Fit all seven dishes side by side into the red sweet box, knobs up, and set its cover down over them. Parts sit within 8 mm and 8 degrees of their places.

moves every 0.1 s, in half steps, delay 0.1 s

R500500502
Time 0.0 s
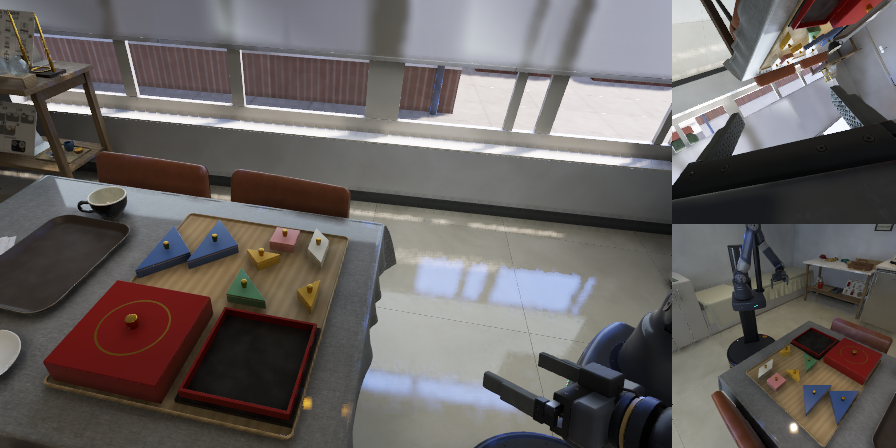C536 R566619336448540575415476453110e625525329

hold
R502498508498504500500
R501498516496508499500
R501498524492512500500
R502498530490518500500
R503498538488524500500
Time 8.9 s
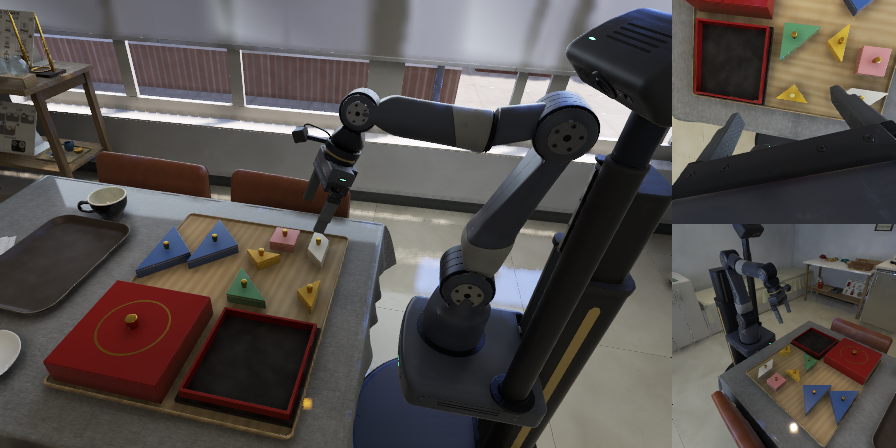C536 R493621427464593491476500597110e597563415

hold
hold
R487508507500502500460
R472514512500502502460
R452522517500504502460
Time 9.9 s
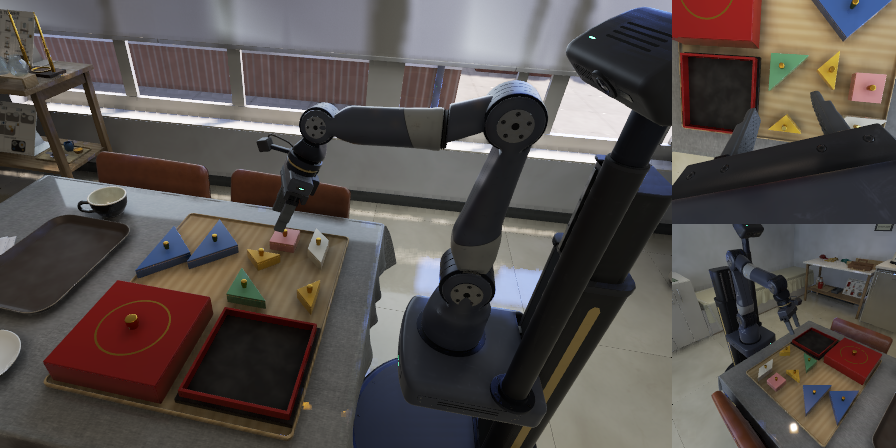C536 R471631435461592494483500599066e577561419

R411544533499510504500
R409544534499510504500
R409542534501508504500
R411540533501508504500
R411542533499510506500
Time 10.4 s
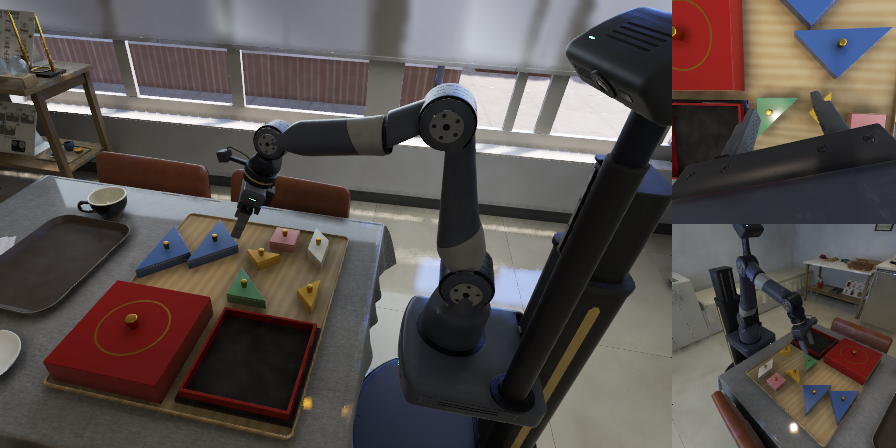C536 R446643444459591497491500600066e552565426

R409542534499510506500
R409542534501510504500
R409542534501510504500
R411542533501510506500
R413540533501510506500
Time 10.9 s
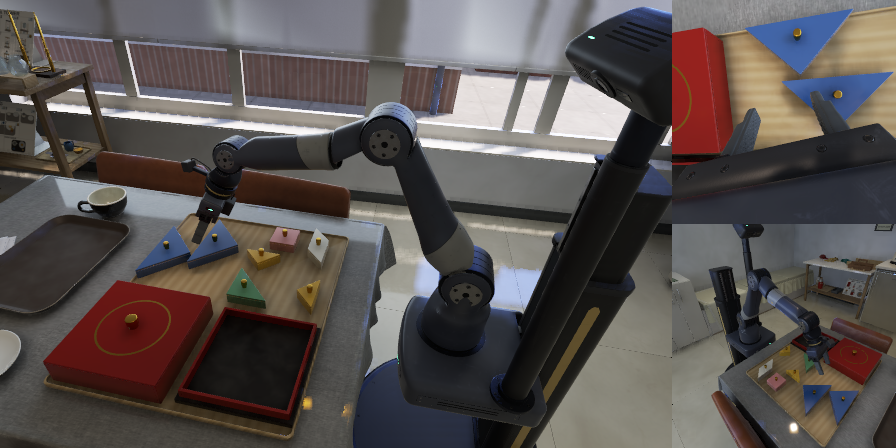C536 R424654452456590500500500600066e528577432

R413540533501508504500
R417536532501508504500
R428532528501508504500
R443524521499506504500
R460516516501504504500
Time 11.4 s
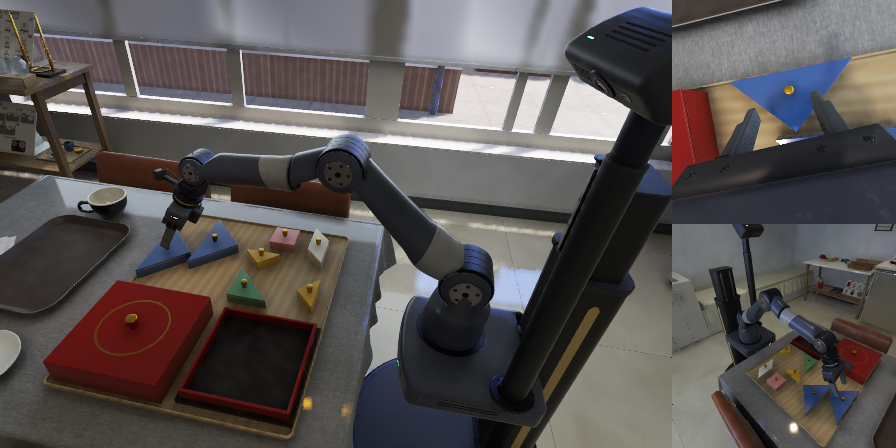C536 R399665460454589504508500600066e509596437

R476510511500504502500
R489502504
hold
hold
R502498500
hold
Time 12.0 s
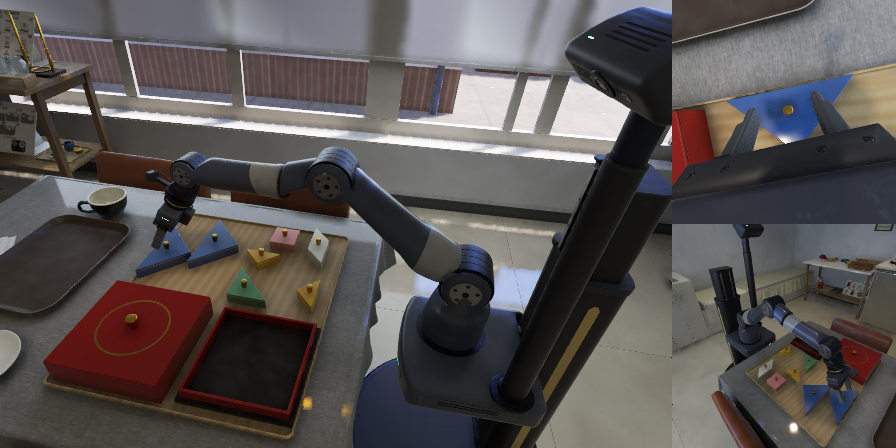C536 R394668462453588505510500599066e504604439

hold
R502498500
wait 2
R504514501500500500460
R505530503500500500460
R505534503500500500460
R502522502
R502510500
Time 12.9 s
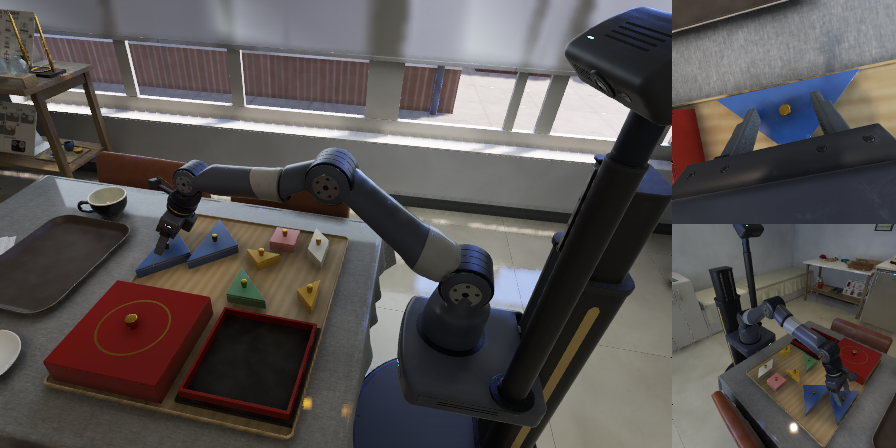C536 R395673463453588505510500599066e503604439

R502502500500500502460
R502498500500500502460
R502498500500500500460
R502498500500500500465
R502496500
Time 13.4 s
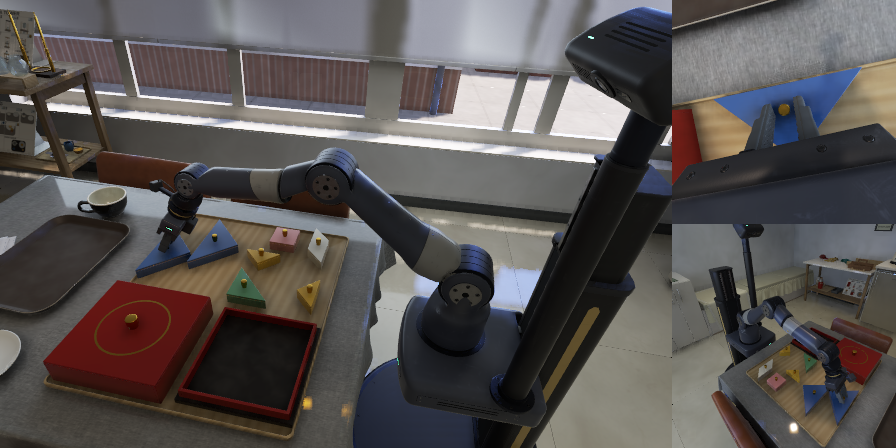C536 R395674462453588505510500599022e503604439

R500482502
R500464502
R502440502
R504424497
R515416481
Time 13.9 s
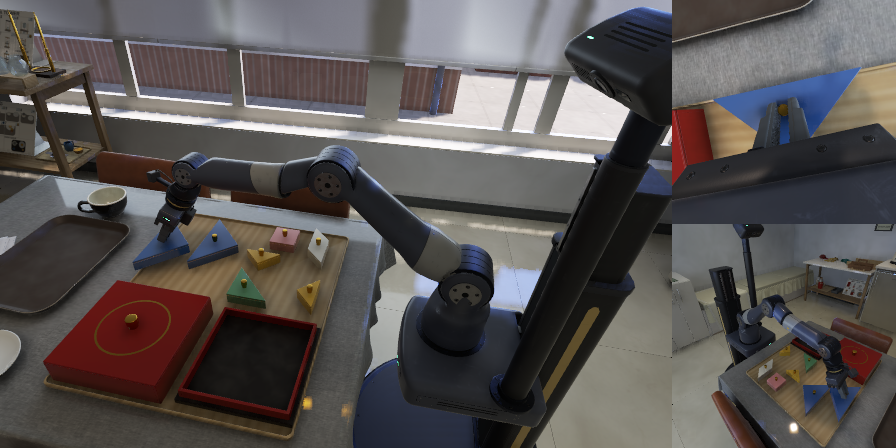C536 R395666463452588505510500599013e504603439

R529418460
R545444438
R556476420
R561496415
R561498415
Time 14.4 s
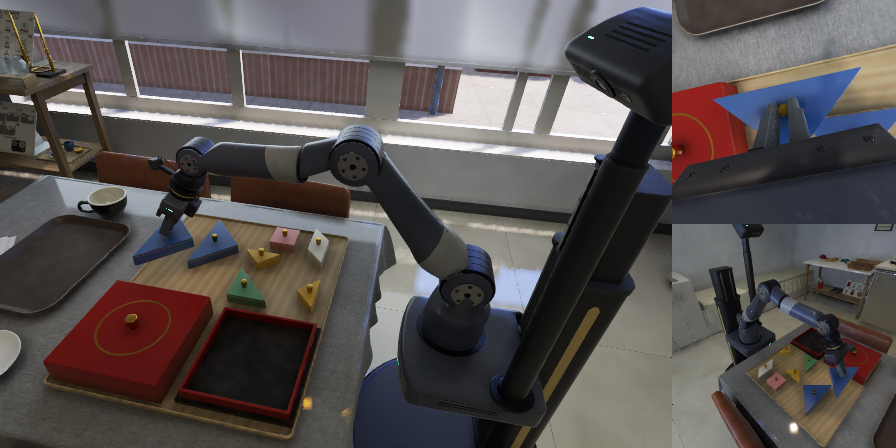C536 R404652450452588505510500599013e514588431

R561498413
R563500413
R561500415
R563500413
R561498413500502500500
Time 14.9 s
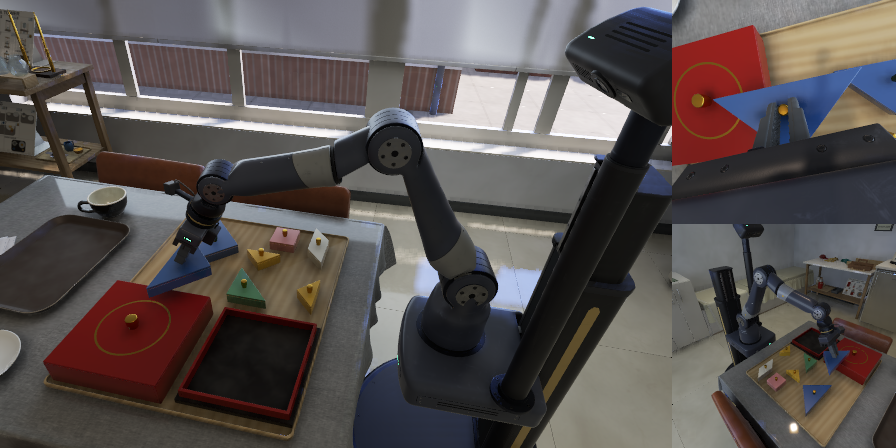C536 R420653426452588505510500599013e529576421

R561498415
R563500415
R561500415
R558500418
R556502422
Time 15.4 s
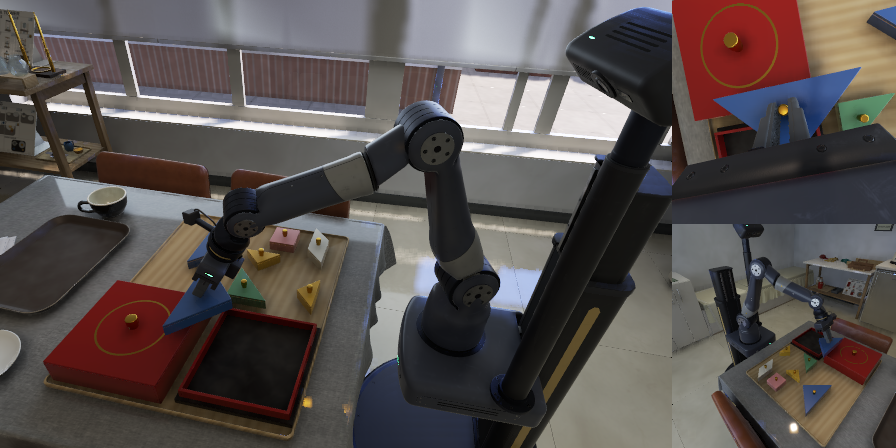C536 R436654402452588506511499599013e542569413

R548506434
R540508445
R526510466
R517508481
R509504492
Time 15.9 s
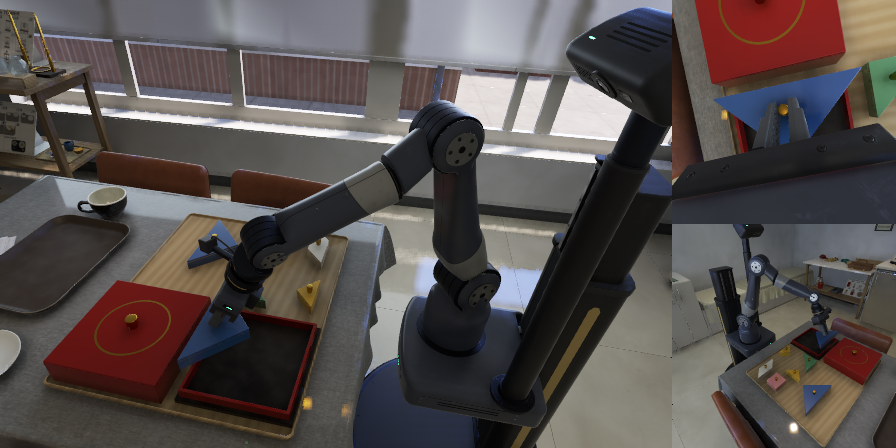C536 R448656385452588506511499599013e548567408

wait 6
R500496502
hold
hold
R502498502
hold
R502504502
R502512502
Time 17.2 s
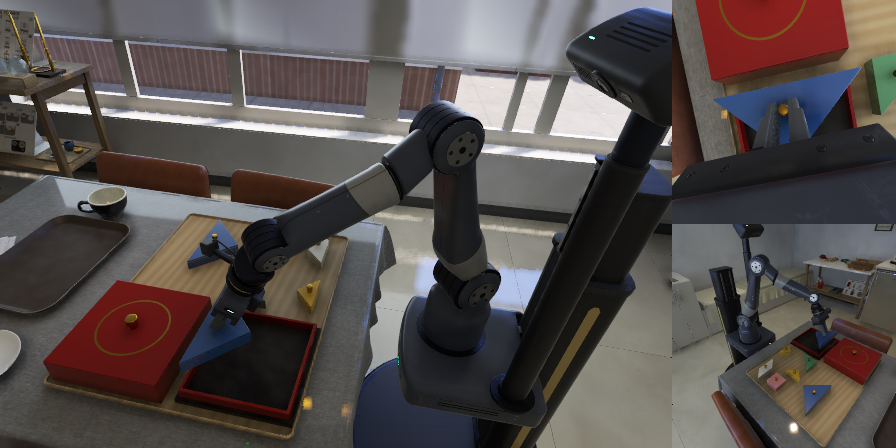C536 R449657385452588506511500599013e548567408

R500522502
R500530502
R502530500
R502528502
R502526502
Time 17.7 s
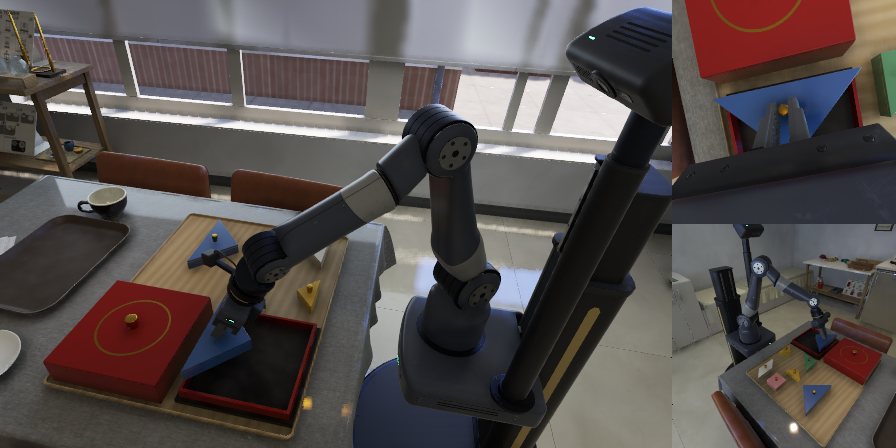C536 R449663385452588506511500599013e545568407

R502524502
R500518502
R498516502
R501512504
R503506504
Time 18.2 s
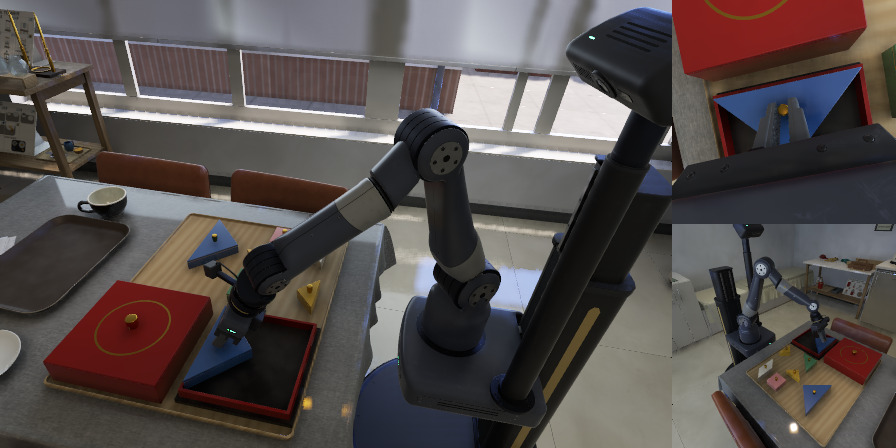C536 R448670385452588505511500599013e541570406

R502500502
hold
hold
R500500502500500500540
R500500502500500500540
R500498502500500500540
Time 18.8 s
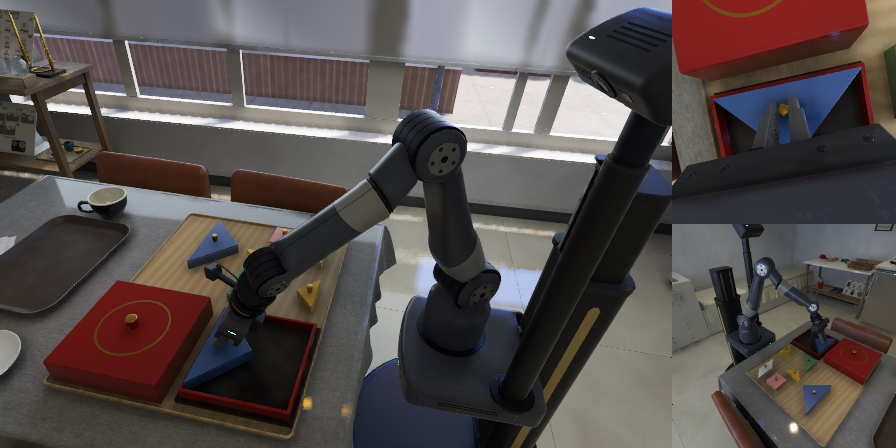C536 R449672385452588505511500599018e541570406

R502494502500500500539
R502482502
R499468506500502500500
R492464534500508498500
R484466564500516498500
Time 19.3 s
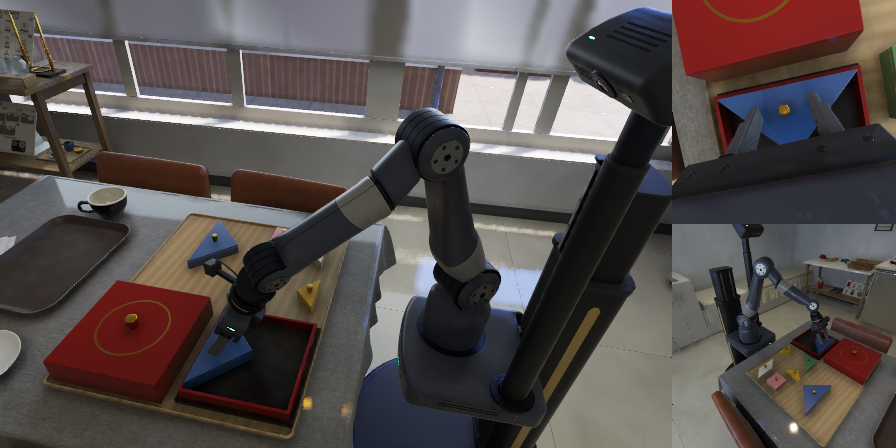C536 R448668385452588506512500599063e543569406

R477476590500522500500
R473488603500524500500
R472496609500526500500
R472500609500528498500
R472502609500528498500
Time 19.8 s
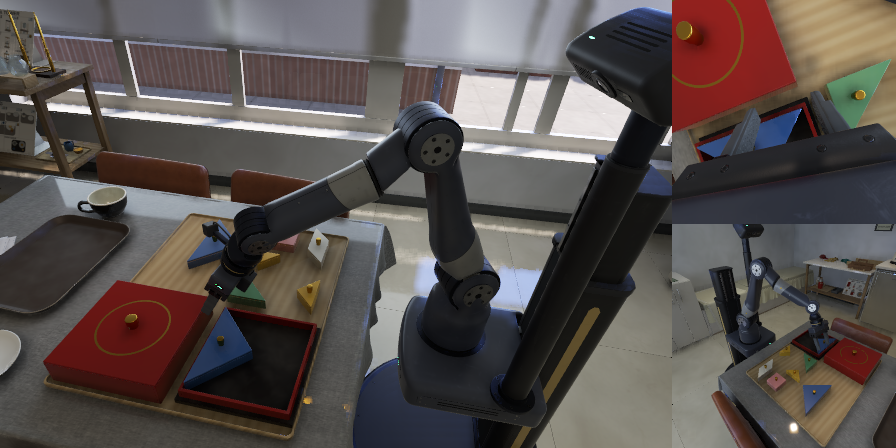C536 R442663409455588514531500595066e541569413

R472502607502526500500
R472502607502526500500
R474502607500526500500
R472502607500526500500
R472502607500526500500
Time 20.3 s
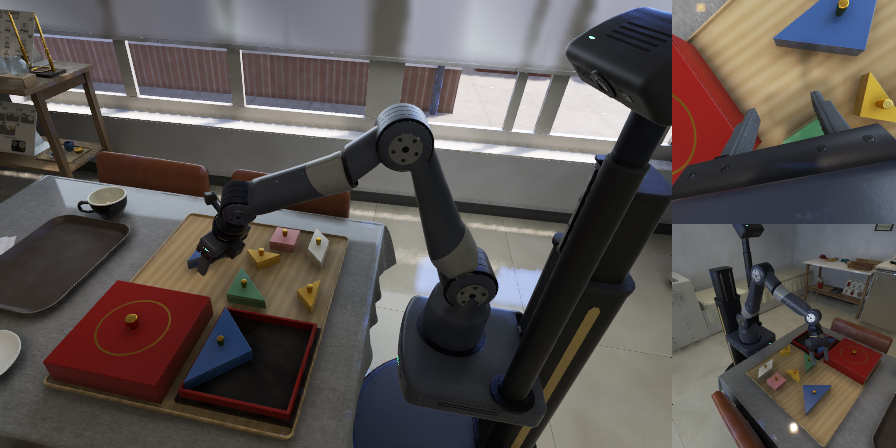C536 R434664438462589524554500584066e532574421

R474504607500526500500
R475506601500526500500
R478508586500522500500
R483508570500516500500
R489510549500512500500
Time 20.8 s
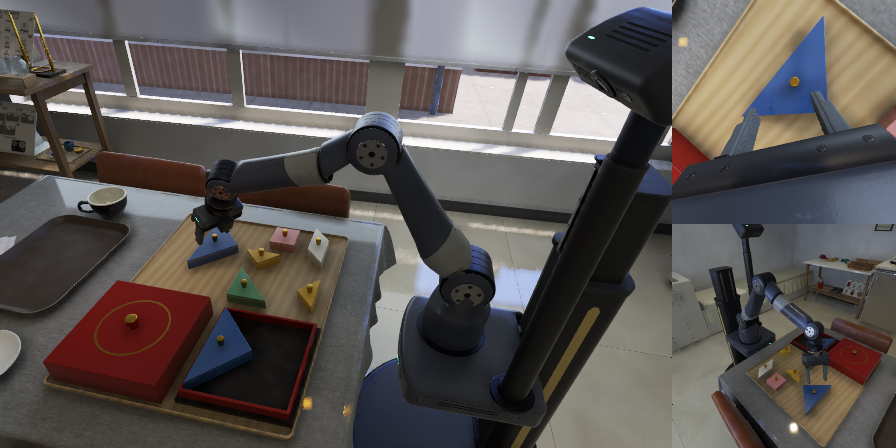C536 R426666466469590532572500570066e521582431

R495510527
R498506511
R500500502
hold
R502500500500502500500
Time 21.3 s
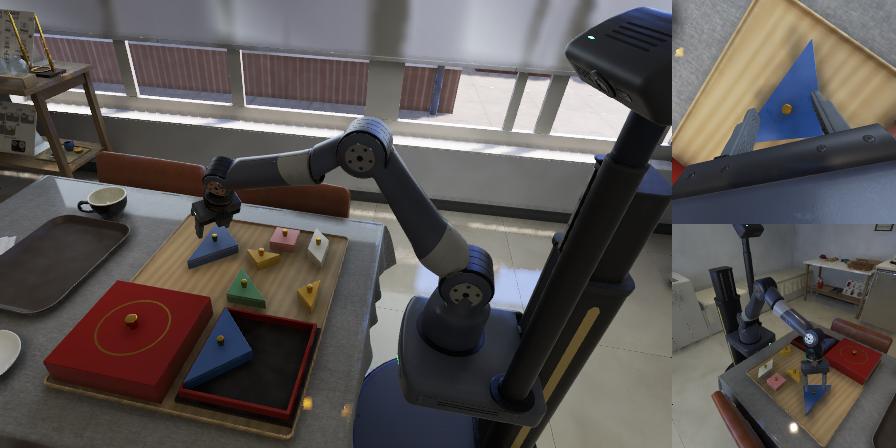C536 R424668473471590533575500566066e518585434

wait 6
R502498500
hold
hold
R504514499500500500460
R504528499500500500460
R504528501500500500460
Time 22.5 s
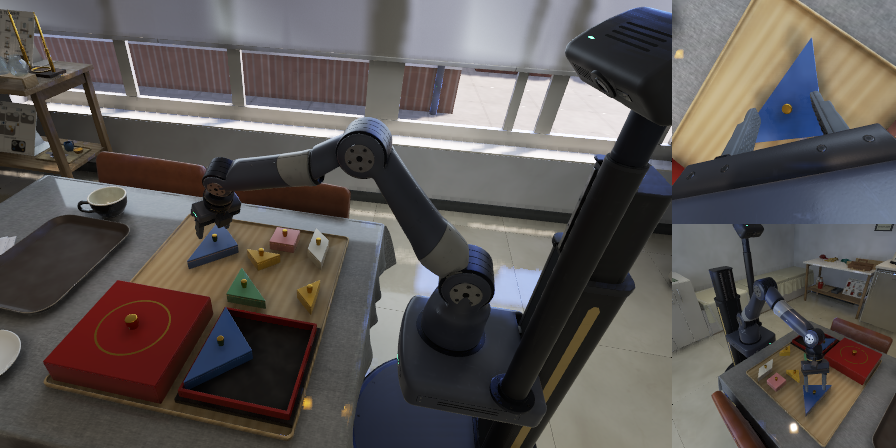C536 R424669473471590534576500565060e518586434

R502520502500500502460
R502510502500500502460
R502502500500500500467
hold
hold
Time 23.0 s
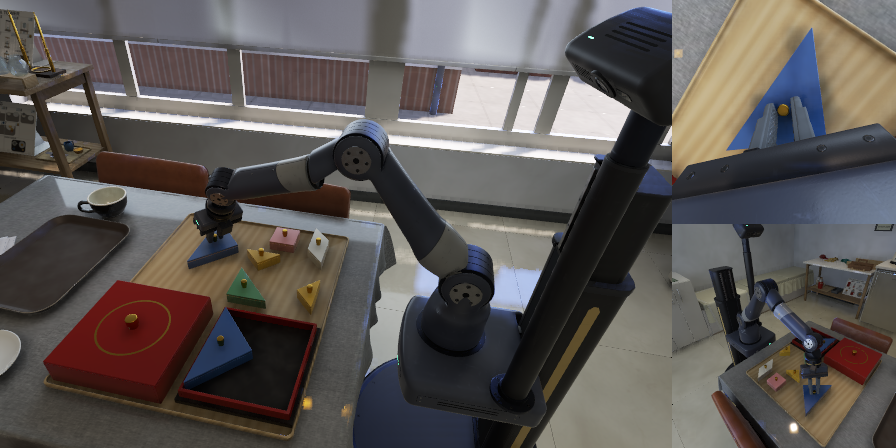C536 R425675473471590534576500565015e517587435

hold
R500496500
R500482500
R502464498500498500500
R508442486500494502500
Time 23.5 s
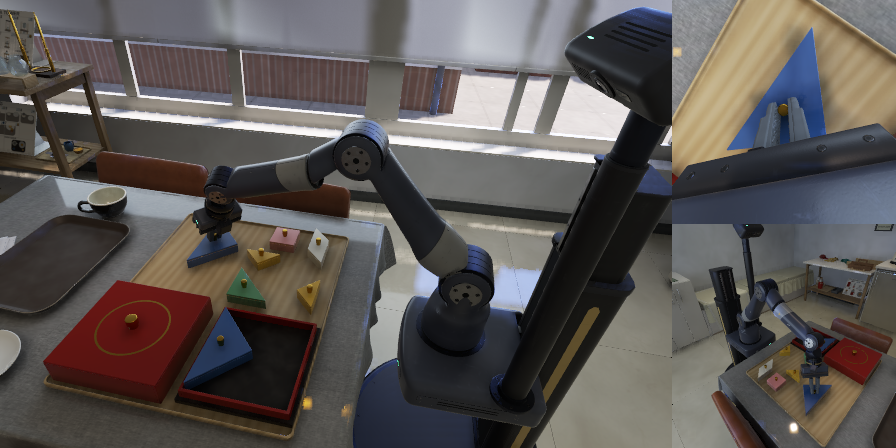C536 R424673473471590534576500565013e517587435

R513428471500488502500
R520434445500478500500
R526452424500468500500
R530470415500464500500
R534484410500462500500
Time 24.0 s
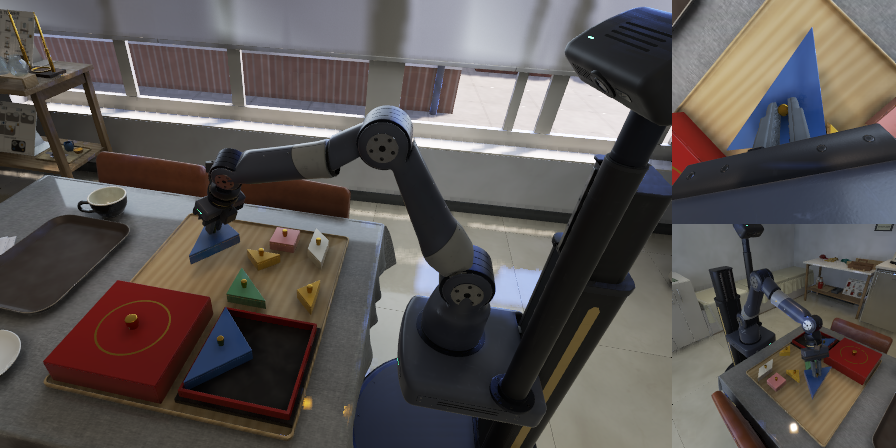C536 R428659462466589529564500577013e527578429

R532494412500462500500
R532496412500464500500
R532496410500462500500
R530498413500462500500
R532498414500464498500
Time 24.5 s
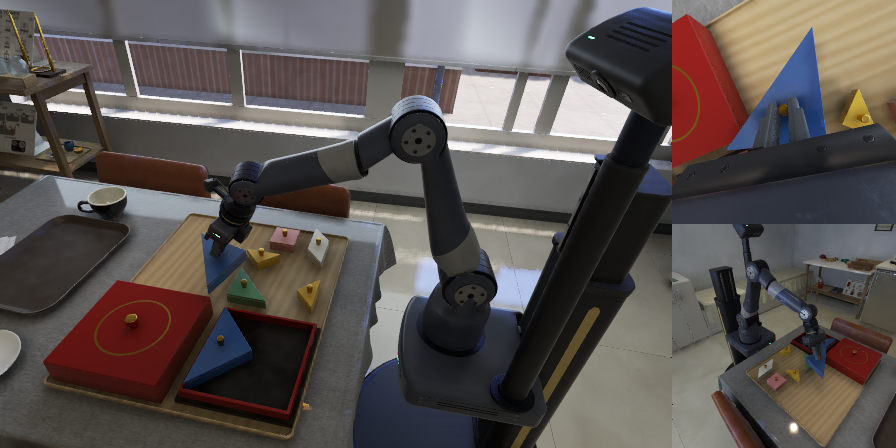C536 R437657437458589515533499594013e539570422

R534498412500464498500
R532496412498462500500
R532498412498462500500
R532498414500464500500
R532498412500464500500
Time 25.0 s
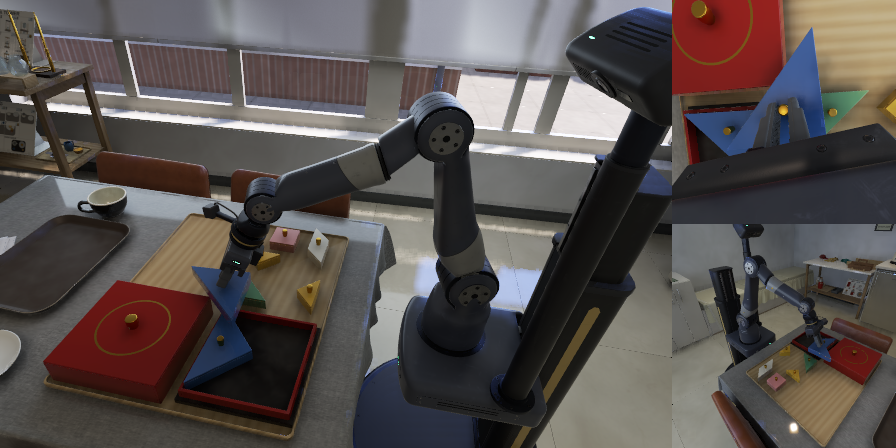C536 R446657411456590498495499600013e547567417

R532498410500462500500
R532496412500462500500
R532496412498462500500
R532498412498462498500
R530498415500464500500
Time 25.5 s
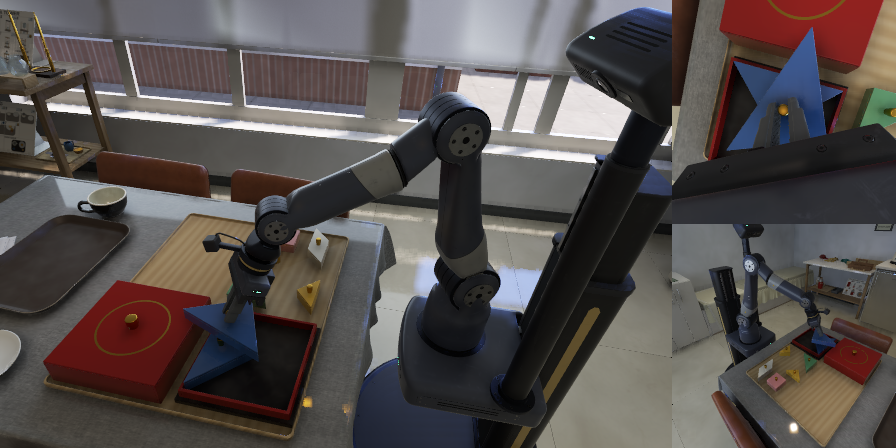C536 R455657386459590483461499592013e552565413

R531496417500466500500
R527496428498470500500
R520498445498474500500
R517498460500482500500
R512498475500490500500
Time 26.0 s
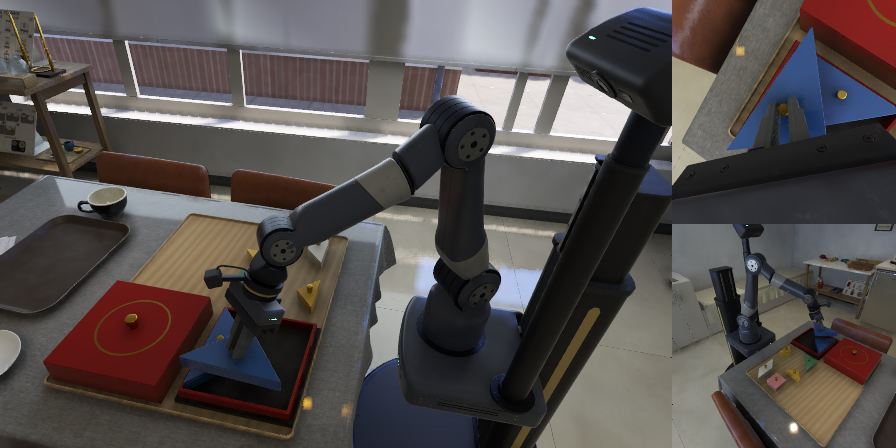C536 R461657367465590472436499577013e552565410

R506496489
R502496500500498500500
hold
R500498502
R500498502498500500500
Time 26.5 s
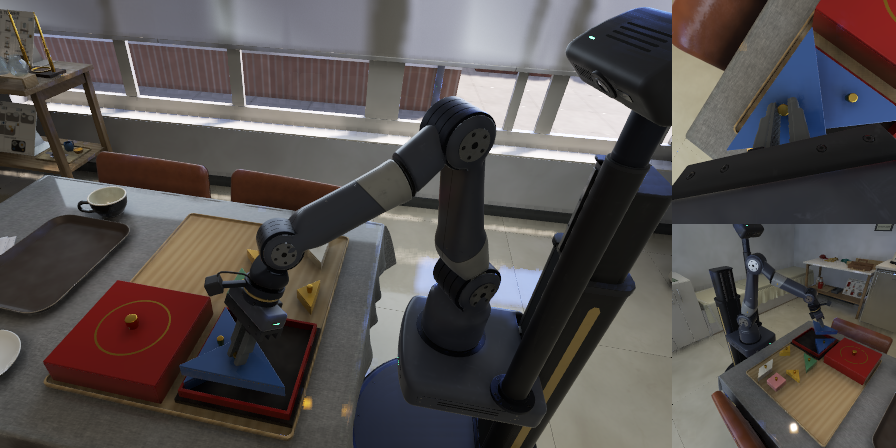C536 R462657364466590472434499575013e552565409

hold
R501500504
R501506504
R500516502
R500524502
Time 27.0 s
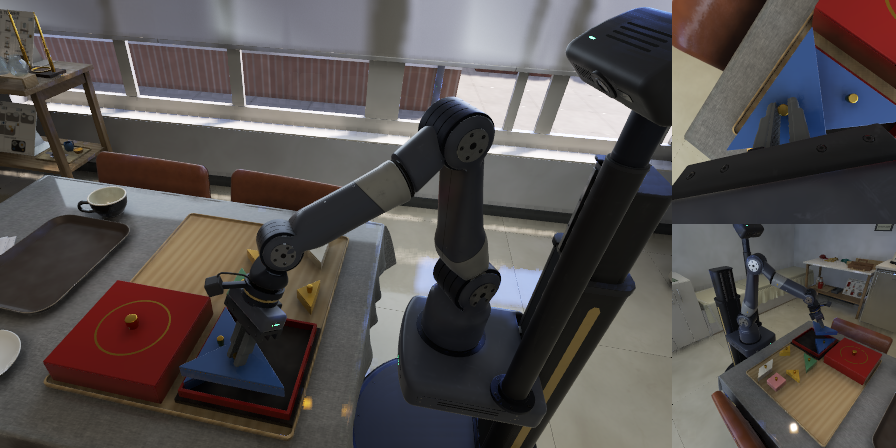C536 R462659365466590471434499575013e552566409

R500530502
R502530502
R502526502
R502524502
R500520502
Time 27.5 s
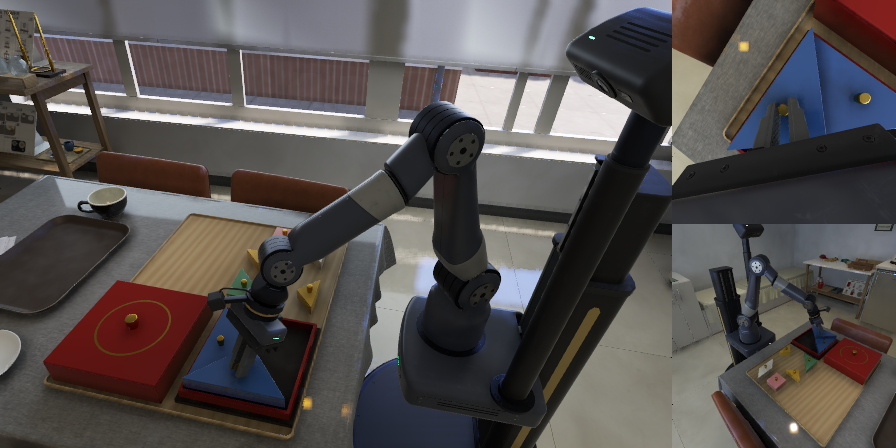C536 R462667365466590471434499575013e548567407

R498518500
R498512500
R500508500
hold
R502500502
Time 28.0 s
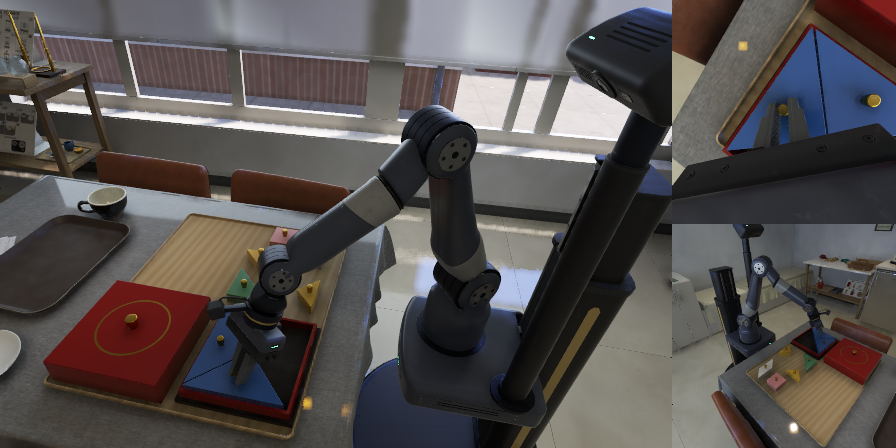C536 R461671364466590471434499575013e545568406

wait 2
R500500502500502500540
R500498502500502500540
R500498502500500500540
R502496502500500500540
R500484502500500500535
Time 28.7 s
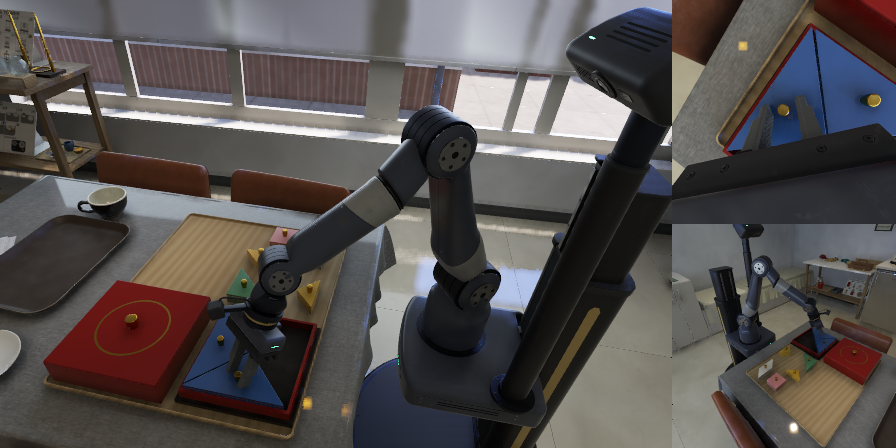C536 R461671364466590471434500575031e545568406

R501470504500504500500
R499468516500514500500
R497476527500524500500
R495486538500532500500
R494490542500538500500
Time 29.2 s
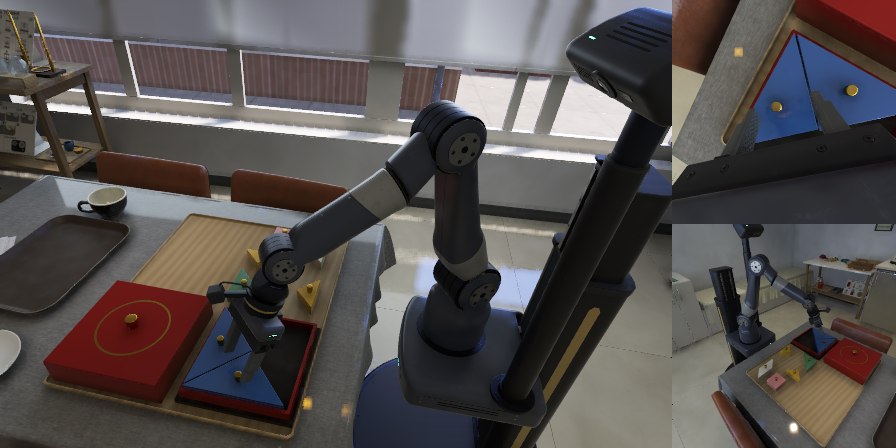C536 R461666367464590475442500581066e548567408

R494494542500540500500
R494498542500538500500
R494500544500538500500
R496498544500538498500
R496498542502538498500
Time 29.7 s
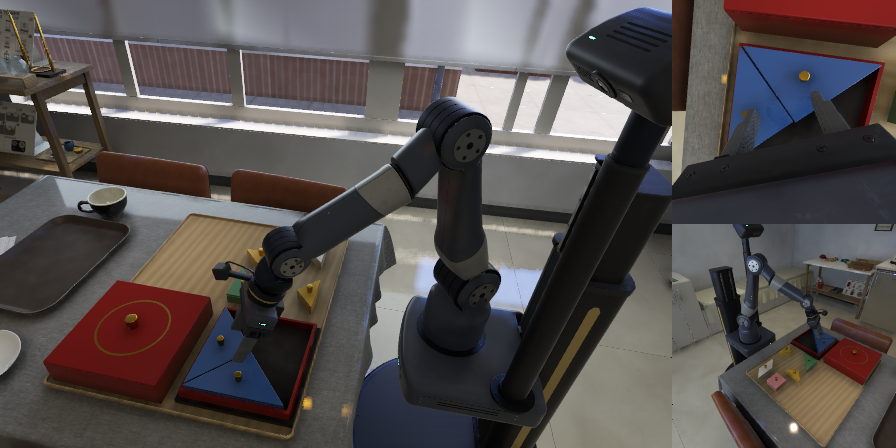C536 R459665380457590490478500597066e551566409

R494498542502538500500
R494500542500538500500
R496498544500538500500
R496498544500538500500
R496498544500538500500
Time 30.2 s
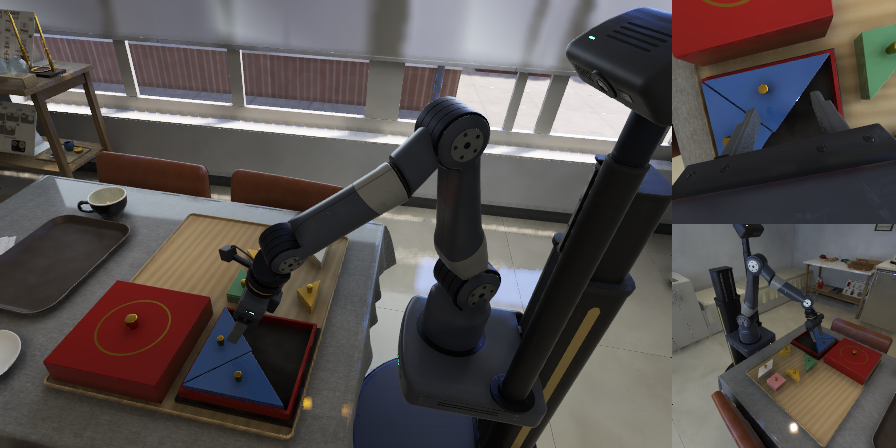C536 R457665391458590506513500599066e550566410

R496500544500538500500
R496500542500538500500
R496500542500538498500
R496498544500538498500
R496498544500538500500
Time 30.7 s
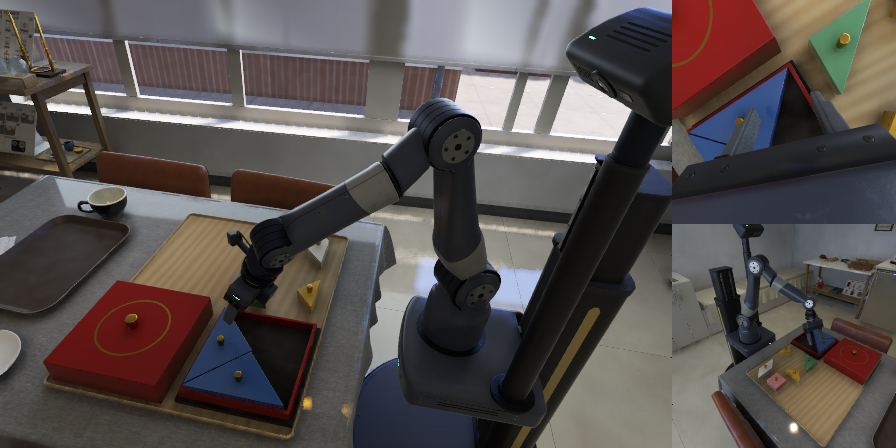C536 R456665403463591520548500588066e547567410

R496498542500538500500
R496500542500538500500
R496500542500538500500
R496498542500538500500
R496498542500538500500
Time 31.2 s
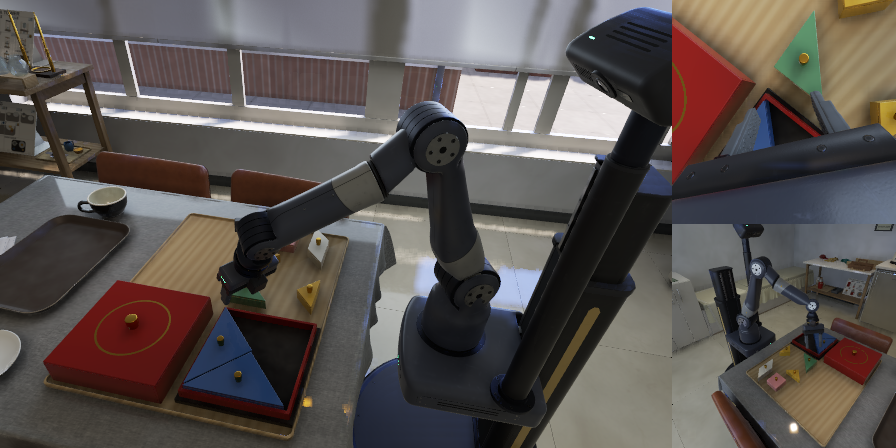C536 R454665414472591531576501565066e543569411

R496498542500538500500
R498500541500538500500
R498502541500536500500
R497502539500534500500
R496506533500530500500
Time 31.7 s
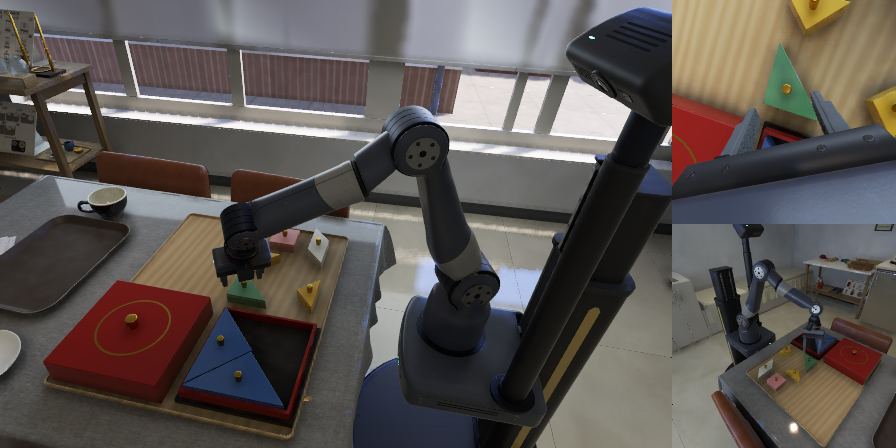C536 R453665425485591538594501535066e536571413

R497508527500526500500
R500512520500518500500
R500512512500510500500
R501508506500504500500
hold
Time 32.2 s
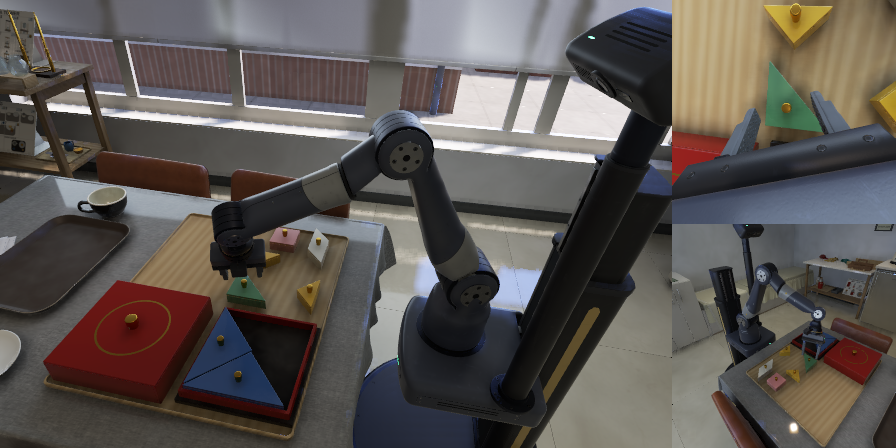C536 R452668430493591540598500517066e531574414

hold
hold
R502516500500500500460
R502532500500500500460
R502532500500500500460
R502522500500500500460
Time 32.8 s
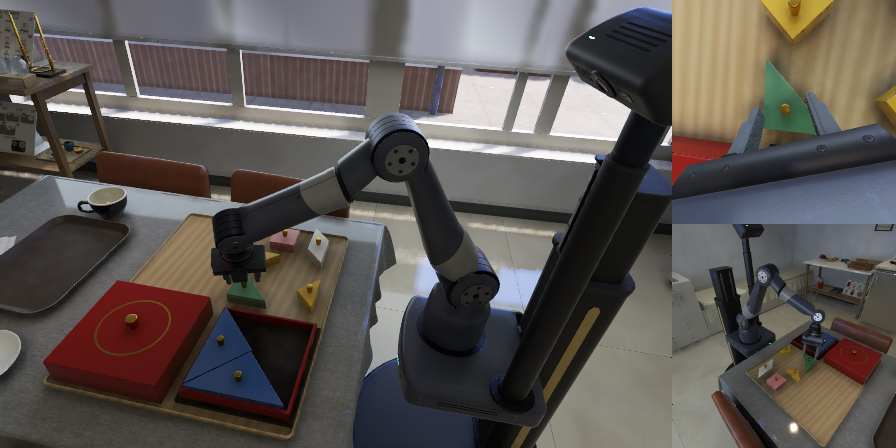C536 R452673430493591540599500517050e529575414

R502510500500500500460
R502502502500500500464
hold
hold
hold
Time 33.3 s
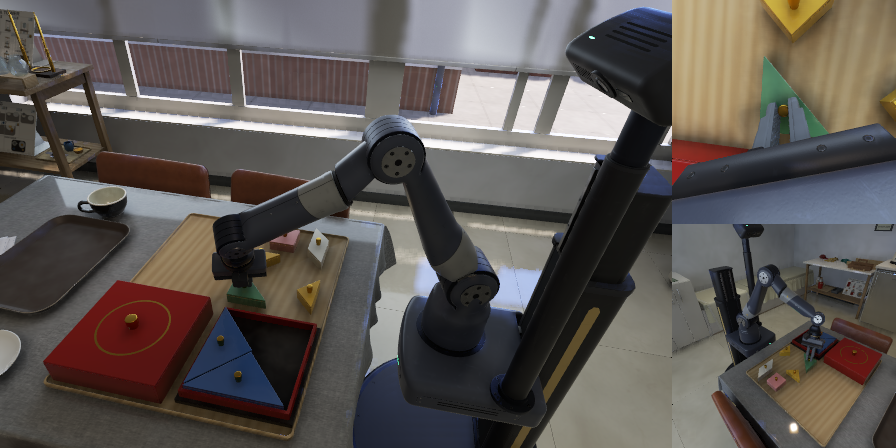C536 R452675430493591540599500517013e528576414

hold
R500482500
R500462500500498502500
R504438499500492502500
R507424495500484500500
R510434490500474500500
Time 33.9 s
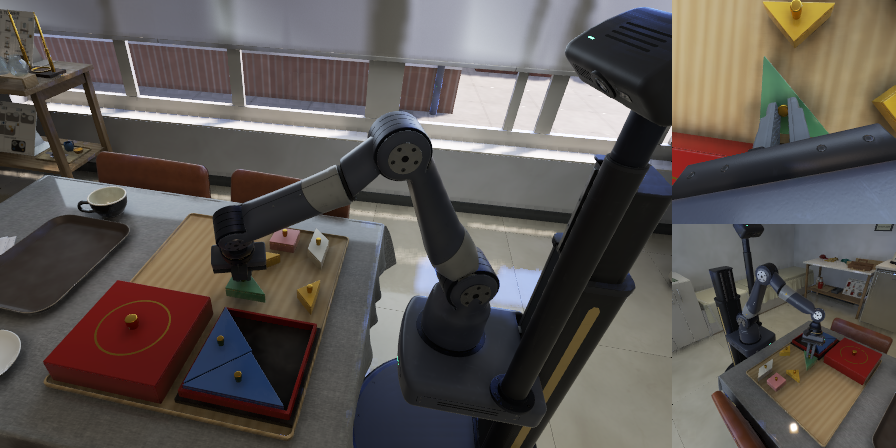C536 R452668430491591540598501520013e532574414

R512456488500466500500
R513478485500462500500
R513488485500460500500
R513496485500462500500
R515498485500462500500
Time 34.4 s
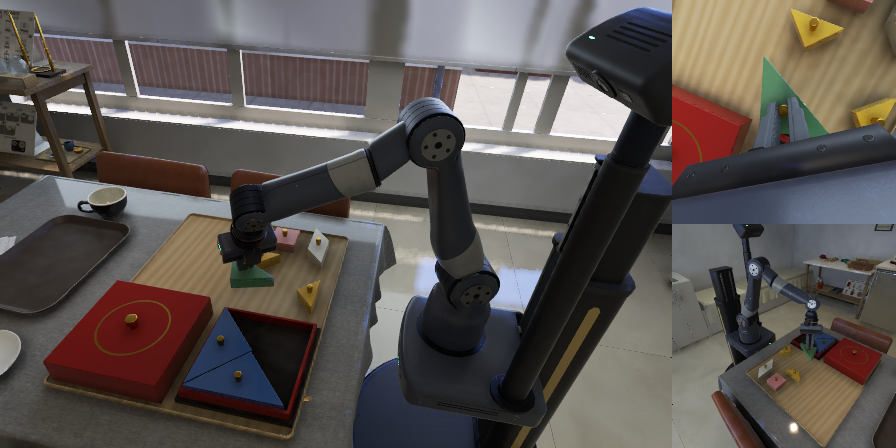C536 R455657426479591536587500549013e544568415

R515498485500462500500
R513496485498462500500
R513498485498462500500
R515498485500462500500
R515498485500462500500
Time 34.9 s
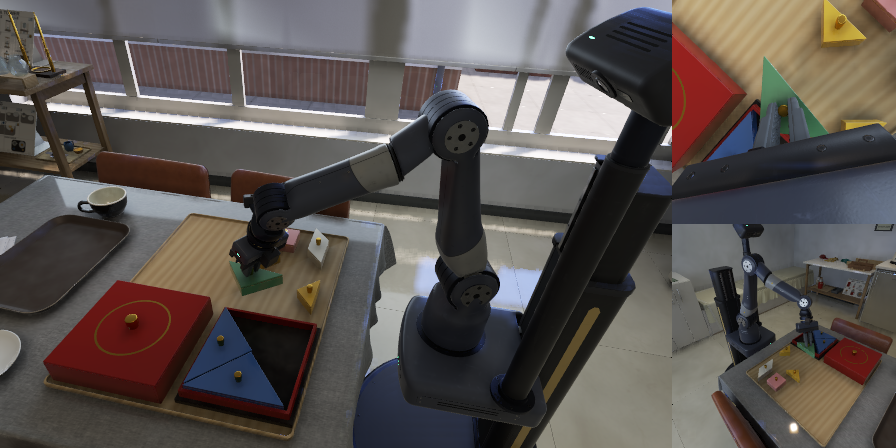C536 R459657422468591526564501577013e552565416

R513498485500462500500
R513498485500462500500
R515498485500462498500
R515498485500462498500
R513498485500460500500
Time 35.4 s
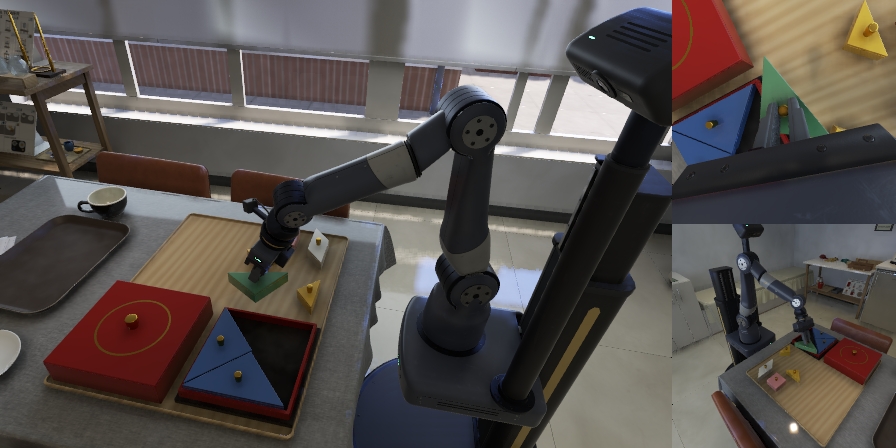C536 R463657418461591513532500595013e559563417

R515498485500462500500
R515498485500462500500
R515500485500460500500
R513498485500462500500
R513498485500462500500
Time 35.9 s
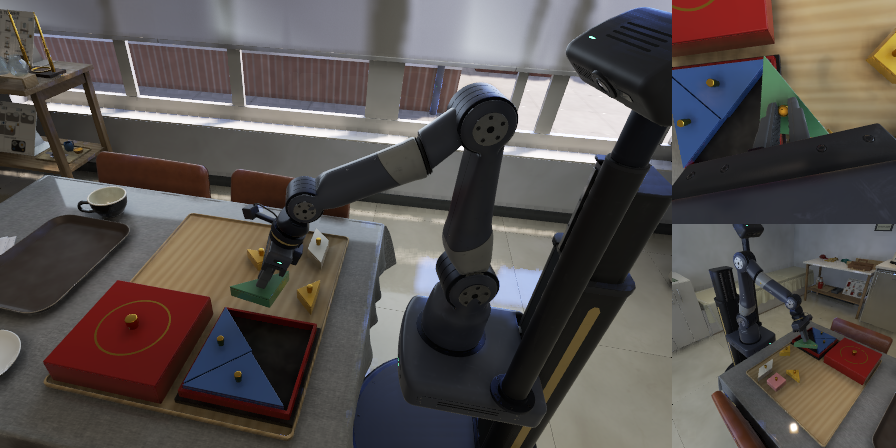C536 R466657413459591498495500600013e564562418

R515498485500462500500
R515500485500460500500
R515498485498460500500
R515498485498462500500
R515498485500462500500
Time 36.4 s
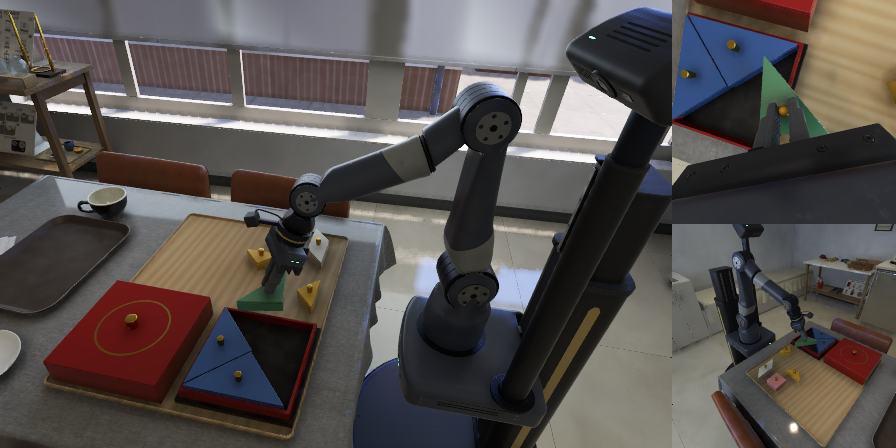C536 R470657409463591483459500591013e566562419

R515498485500462500500
R515498485500462500500
R515498485500462500500
R515500485500460500500
R516500487500462500500
